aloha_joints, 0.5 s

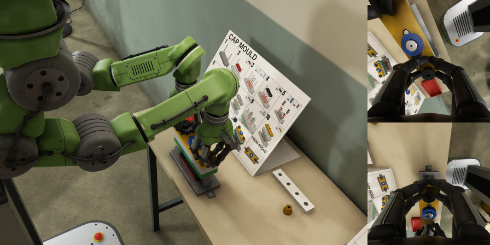R joints 3 -34 88 53 129 136 -53, 445 -216 146, -1 0 -100, -100 1 1, 0, tips 18 -6 146, 18 7 146, -18 22 147, -18 -22 146. L joints -37 1 51 63 117 151 124, 440 -73 147, 0 0 -100, -86 51 0, 0, tips 18 6 146, 18 -7 146, -18 -22 146, -18 22 146. Torso joints 768. Base. Camera 35 -767 920, 37 63 -68, 87 -48 2
[-0.647, 0.010, 0.882, 1.095, 2.045, 2.632, 2.161, 0.00, 0.018, 0.006, 0.146, 0.018, -0.007, 0.146, -0.018, -0.022, 0.146, -0.018, 0.022, 0.146, 0.048, -0.600, 1.543, 0.917, 2.250, 2.375, -0.930, 0.00, 0.018, -0.006, 0.146, 0.018, 0.007, 0.146, -0.018, 0.022, 0.147, -0.018, -0.022, 0.146, 0.768, 0.000, 0.000, 0.000]

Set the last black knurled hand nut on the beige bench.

[-0.637, 0.091, 0.774, 1.142, 2.008, 2.679, 2.723, 0.00, 0.018, 0.004, 0.145, 0.018, -0.003, 0.144, -0.018, -0.018, 0.145, -0.018, 0.017, 0.145, 0.036, -0.573, 1.584, 0.832, 2.271, 2.338, -1.504, 0.00, 0.018, -0.003, 0.145, 0.018, 0.004, 0.145, -0.018, 0.018, 0.145, -0.018, -0.018, 0.145, 0.767, 0.000, 0.000, 0.000]
